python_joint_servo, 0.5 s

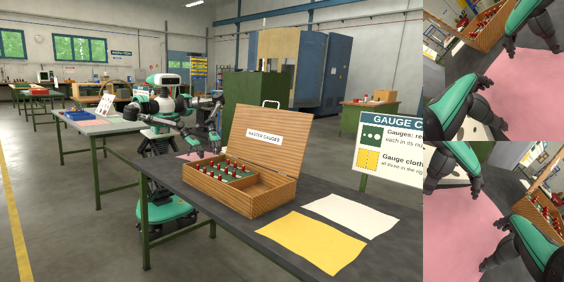R joints 102 39 -106 98 -117 46 -132, 582 -70 37, 1 1 -100, 91 41 2, 94, tips 15 -8 124, 21 101 126, 4 101 126, -13 102 122, -28 101 104. L joints 117 37 -124 102 64 -40 62, 574 87 39, 2 0 -100, -94 34 -2, 94, tips 15 8 124, 21 -101 125, 4 -101 125, -13 -102 122, -27 -99 105. Torso joints 226. Base. Camera 1952 -1082 573, -74 62 -25, 64 77 3
right.servo_j([1.772, 0.687, -1.842, 1.705, -2.043, 0.810, -2.309])
right.gripper.move(0.094)
right.move_thumb(0.015, -0.008, 0.124)
right.move_index(0.021, 0.101, 0.126)
right.move_middle(0.004, 0.101, 0.126)
right.move_ring(-0.013, 0.102, 0.122)
right.move_little(-0.028, 0.101, 0.104)
left.servo_j([2.040, 0.642, -2.172, 1.776, 1.111, -0.690, 1.084])
left.gripper.move(0.094)
left.move_thumb(0.015, 0.008, 0.124)
left.move_index(0.021, -0.101, 0.125)
left.move_middle(0.004, -0.101, 0.125)
left.move_ring(-0.013, -0.102, 0.122)
left.move_little(-0.027, -0.099, 0.105)
torso.move(0.226)
base.move(0.000, 0.000, 0.000)

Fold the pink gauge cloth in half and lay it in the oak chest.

right.servo_j([1.767, 0.656, -1.836, 1.640, -1.990, 0.807, -2.363])
right.move_middle(0.004, 0.101, 0.125)
right.move_ring(-0.013, 0.101, 0.122)
left.servo_j([2.026, 0.619, -2.164, 1.713, 1.176, -0.676, 1.020])
left.move_thumb(0.015, 0.007, 0.124)
left.move_ring(-0.013, -0.101, 0.122)
left.move_little(-0.028, -0.101, 0.104)
